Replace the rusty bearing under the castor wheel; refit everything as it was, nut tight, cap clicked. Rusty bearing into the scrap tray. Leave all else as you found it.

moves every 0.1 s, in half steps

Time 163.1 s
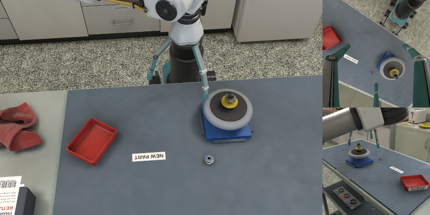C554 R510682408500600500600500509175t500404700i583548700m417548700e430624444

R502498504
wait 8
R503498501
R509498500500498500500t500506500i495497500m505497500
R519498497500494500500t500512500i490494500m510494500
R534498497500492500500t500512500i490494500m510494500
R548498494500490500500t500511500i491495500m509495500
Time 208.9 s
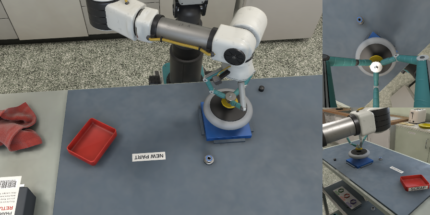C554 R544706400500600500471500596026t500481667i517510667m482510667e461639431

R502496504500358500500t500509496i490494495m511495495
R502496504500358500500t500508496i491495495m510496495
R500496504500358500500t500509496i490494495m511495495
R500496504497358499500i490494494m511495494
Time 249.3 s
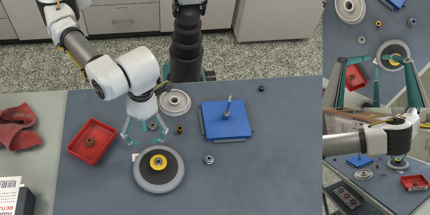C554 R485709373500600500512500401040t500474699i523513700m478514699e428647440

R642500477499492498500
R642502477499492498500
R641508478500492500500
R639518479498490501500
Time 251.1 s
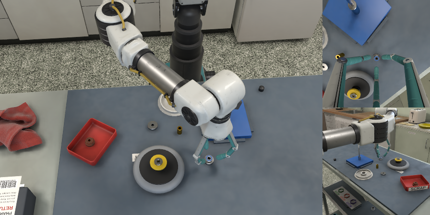C554 R528720365500600500525500403040t500474699i523513700m478514699e465651429

R504530500
R503526501
R503516501
R502508504
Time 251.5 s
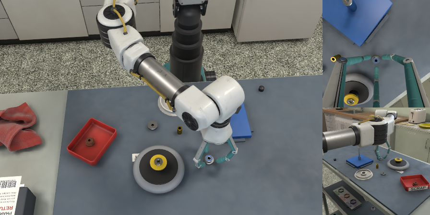C554 R529725365500600500525500403040t500474699i523513700m478514699e466654429

hold
hold
hold
Rt500503500i497498500m502498500
Rt500505500i495497500m504497500
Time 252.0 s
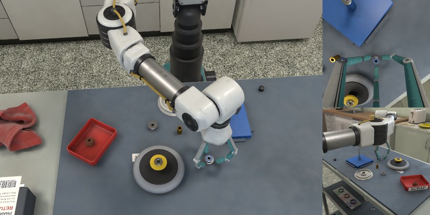C554 R529726365500600500525500403037t500475699i521513700m478513699e466654429

Rt500505500
Rt500505500i495497500m504498500
Rt500505500i495497500m504498500
Rt500505500i495497500m504498500
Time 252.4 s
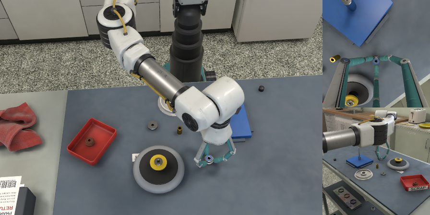C554 R529726365500600500525500403023t500482699i515509700m484510699e466654429

Rt500505500i495497500m504497500
Rt500505500i495497500m504497500
Rt500500499i495497500m500499500
Rt500502499i498498499m502499499
Rt500507497i492495496m508495497
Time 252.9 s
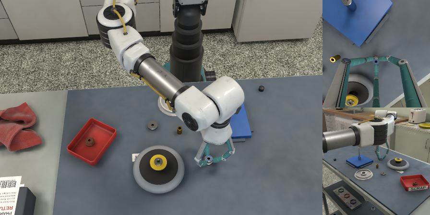C554 R529725365500600500525500403019t500484699i512508701m485509700e466654429

Rt500513496i486491493m515492494
R501496502t500515495i482489492m519489492
R502482504
R503462505
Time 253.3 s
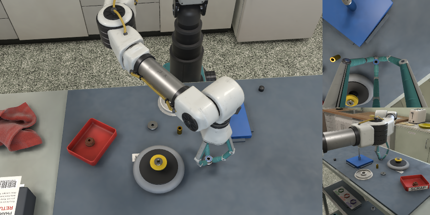C554 R529725365500600500525500403017t500486699i512507699m486509699e466654429

R508430516500502500500
R513406531500504500500t500513496m518489493
R524392553500508500500
R533390571500510500500
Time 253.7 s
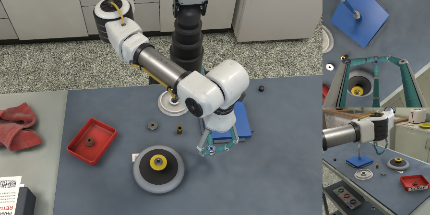C554 R530713369500600500523500403017t500486699i512507699m485508699e464647429

R540394585500510500500
R544400594500510500500
R546406602500512500500
R547414604503512501500e502452508
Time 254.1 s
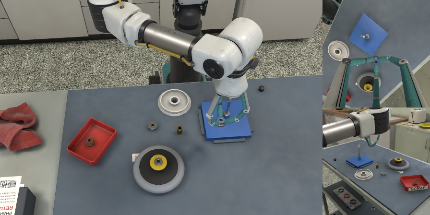C554 R537696383500600499517499401017t500486699i512507699m486508699e462640430

R546430602503512501500e505462506
R543448592503512501500i482490492m519489492
R533476571502512499500
R520498546502510499500
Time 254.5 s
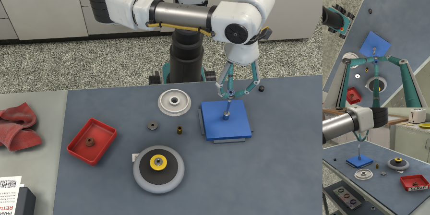C554 R544687398500600500510500401017t500486699i512507699m485509699e463634431

R509508522500508500500
R504510509
hold
hold
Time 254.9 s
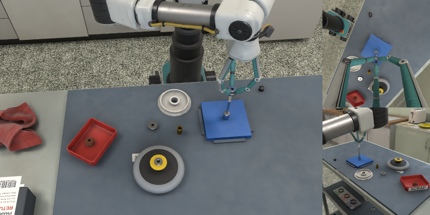C554 R545688401500600500506500400017t500486699i511507699m485509699e463635431

hold
Ri481491493
hold
hold
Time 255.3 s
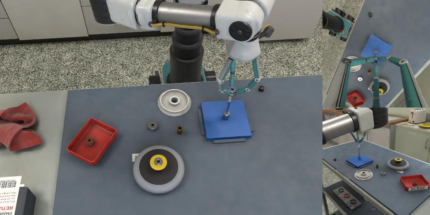C554 R545688401500600500506500400017t500486699i511508700m485509699e463635431

R503506505497500499500
R505514506493500499500
R505520506
R504520505
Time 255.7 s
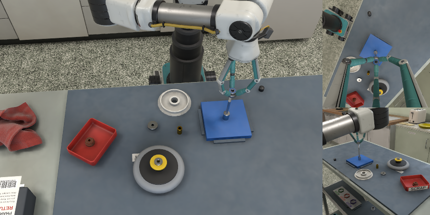C554 R545691401500600497507497400017t500486699i511508700m485508699e462635431

R501514502
hold
hold
R502498504t500511497i482489492
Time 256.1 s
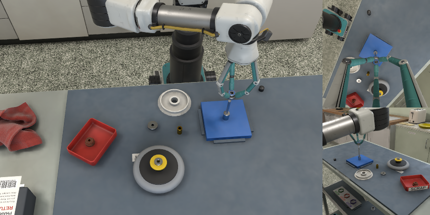C554 R545693401500600497506497400017t500486699i511509700m485508699e462636431

hold
hold
R502518504i482489492m521490492
R502536504
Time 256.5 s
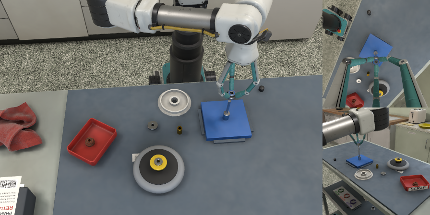C554 R545694401500600497506497400017t500486699i511508700m485509699e462637431

R501544502
R503536501
R504522503
hold
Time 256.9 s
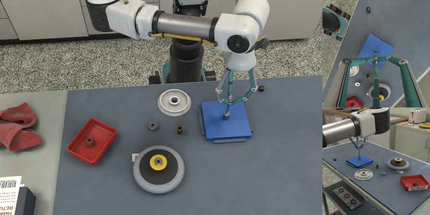C554 R545700401500600497506497400017t500486699i511508700m486509699e461640430

hold
hold
hold
R502520504
R502542504
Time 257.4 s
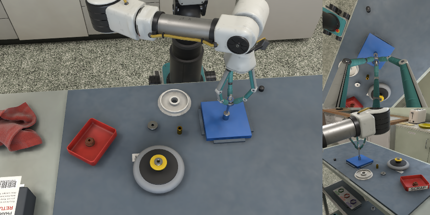C554 R545701401500600497506497400017t500486699i511508700m485509699e461641430

R501566502
R503576501
R504562503
R502544504
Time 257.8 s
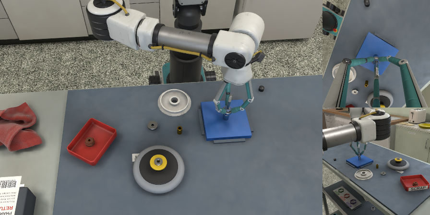C554 R545713401500600497506497400017t500486699i511508700m486509699e460647430

hold
R504508503
hold
hold
R504502503500502500500t500506498i491495496m510494496
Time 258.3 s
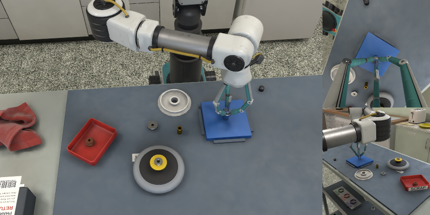C554 R545714401501600497506497400017t500486699i511508700m485509699e460648430

R504502503500504500500t500501500i500500501m501500500
R502500504500502500500t500499500i501501500m499501500
R501496502501498502500t500498500i502501500m499501500
R501484502503496501500t500497500i502501500m498501500
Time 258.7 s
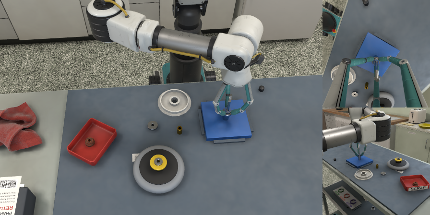C554 R545714401501600497505497400020t500485699i512509700m484510700e460648430

R502468499507498501500t500497500i503501500m498501500
R503442501t500492500i509504500m493504500
R503422501t500490500i511505500m492504500
R501408502m494502500
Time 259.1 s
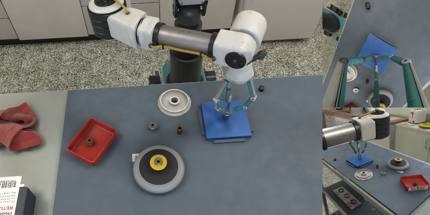C554 R545707401500600500506500400036t500476699i520512700m478514700e461645430

R501402502t500495501
R497400504
R489406510t500499500
R460440522
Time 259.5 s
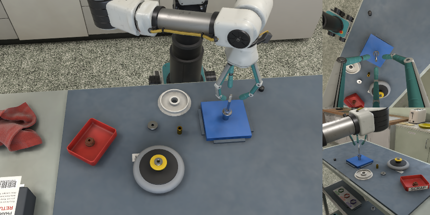C554 R545692401501600500506500400044t500472700i524515700m475514700e462637431

R426486536
R402534546
R397562548
R401578549e391542527
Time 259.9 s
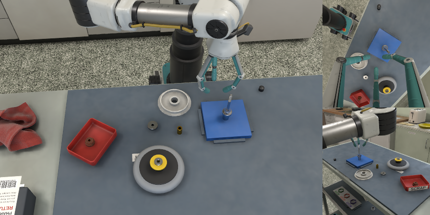C554 R533692406501600499506499400044t500472699i524515700m475514700e448639433

R405586547
R405588547
R408590545
R416582541
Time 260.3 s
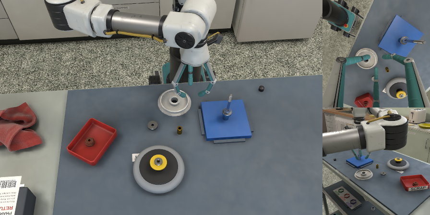C554 R515707414501600499506499400044t500472699i524515700m475514700e430646439

R429574537
R451558526
R470542517
R487524509
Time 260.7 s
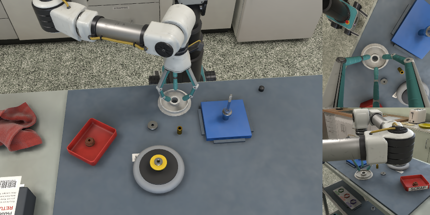C554 R505719419501600500506500400044t500472699i524515700m475514700e420652445

R498512505
hold
hold
R501498502
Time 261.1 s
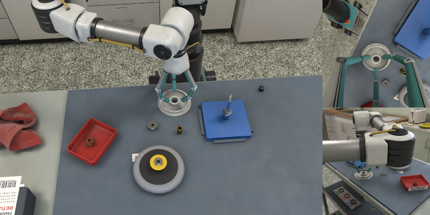C554 R505720419500600500506500400044t500472699i524515700m475514700e420653445

hold
R501498502
hold
R501506502
R500518500
R500528500
R500530500
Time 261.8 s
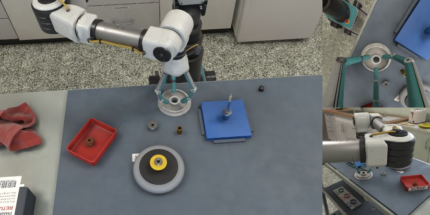C554 R505722419500600500506500400044t500472699i524515700m475514700e420654445

R501524502
hold
hold
hold
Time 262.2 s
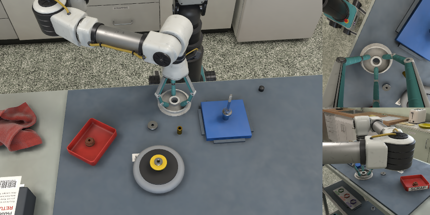C554 R504726419500600500506500400044t500472699i524515700m475514700e419656445

hold
Rt500504500i495497500m505498500
hold
Rt500504500m505498500
Rt500504500i495497500m504497500
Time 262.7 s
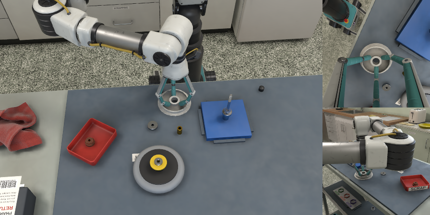C554 R504726419500600500506500400035t500475699i520512700m480512700e419656445

Rt500499500i495497500m504497500
Rt500501500i499499500m501499500
Rt500506498i493495497m507496497
Rt500513496i487493495m513494495
Rt500516495i482489493m518491493
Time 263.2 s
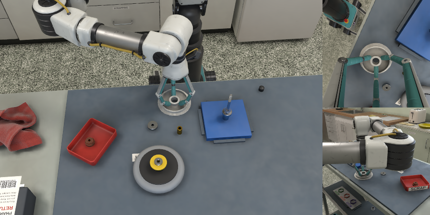C554 R504726419500600500506500400031t500476699i518511699m482510699e419656445

Rt500514496m517491494
R503488501m516490494
R503472501
R506442499i484488494
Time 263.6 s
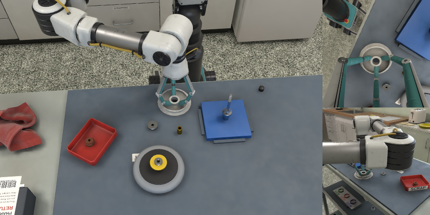C554 R504725419500600500506500400030t500477699i518512699m482510699e420655445

R514408497
R529382490e528444484
R548372483e546438475
R569378473e570436466
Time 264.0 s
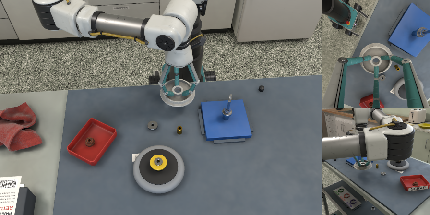C554 R508709417501600500506500400030t500477699i518511699m482510699e424648443

R589390463
R605406455
R617420452
R622436449
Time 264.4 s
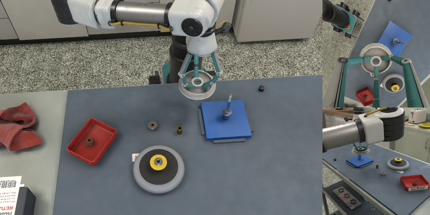C554 R521694411500600500506500400030t500477699i518511699m482510699e440639436

R627450446
R615486453i484487494
R587540464
R552588479
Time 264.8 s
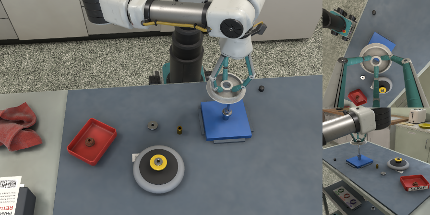C554 R540688403500600501506501400030t500477699i518511699m483510699e460635431

R522612491
R508604498
R503580501
R502550504
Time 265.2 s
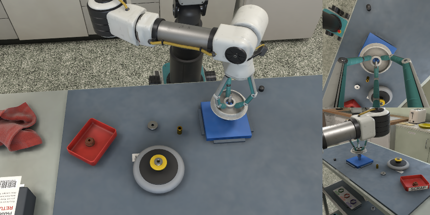C554 R545706400500600500506500400030t500477699i518511699m483510699e461644430

R502526504
hold
hold
hold
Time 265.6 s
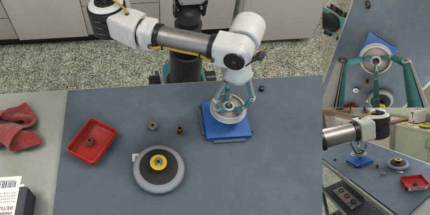C554 R545710401500600500506500400030t500477699i518511699m483510699e461646430

hold
R503502501
R502504499
R502508499i484486493m515490495
R503512501
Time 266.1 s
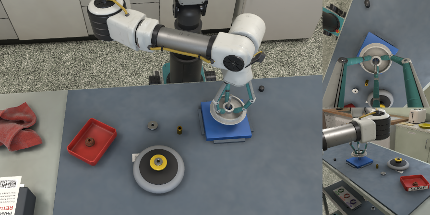C554 R545711400500600500506500400030t500477699i518511699m483510699e461647430

R502518504
R502522504
R502532504
R501540502
